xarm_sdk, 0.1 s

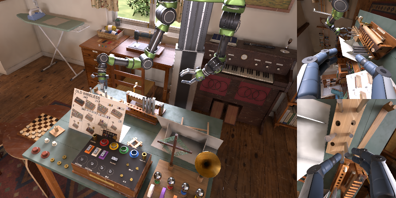R 363 -625 199, -4 -1 -100, -99 -14 4, 25, tips 0 -21 145, 12 20 146, -12 20 146. L 317 -42 357, 12 -96 -27, -9 26 -96, 44, tips 0 31 145, 12 -31 147, -12 -30 147. Base. Camera 1523 -110 1133, -76 -11 -64, -17 99 3
right.set_servo_cartesian([363.0, -625.0, 199.2, 177.7, -0.2, -81.7])
right.set_gripper_position(165)
right.move_thumb(0.0, -21.3, 145.3)
right.move_index(11.5, 20.2, 146.3)
right.move_middle(-11.5, 20.5, 146.4)
left.set_servo_cartesian([316.8, -42.4, 356.9, -105.6, -3.0, -172.1])
left.set_gripper_position(298)
left.move_thumb(0.0, 31.0, 145.3)
left.move_index(11.5, -30.6, 146.8)
left.move_middle(-11.5, -30.1, 146.8)
base.move(0.0, 0.0, 0.0)

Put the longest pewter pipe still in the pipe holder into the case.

right.set_servo_cartesian([362.3, -621.7, 194.4, 177.7, -0.2, -81.7])
right.set_gripper_position(166)
right.move_index(11.5, 19.7, 146.2)
right.move_middle(-11.5, 20.0, 146.3)
left.set_servo_cartesian([316.8, -42.4, 356.8, -105.6, -3.0, -172.1])
left.move_thumb(0.0, 30.6, 145.3)
left.move_index(11.5, -30.1, 146.1)
left.move_middle(-11.5, -30.3, 147.0)
base.move(0.0, 0.1, 0.0)
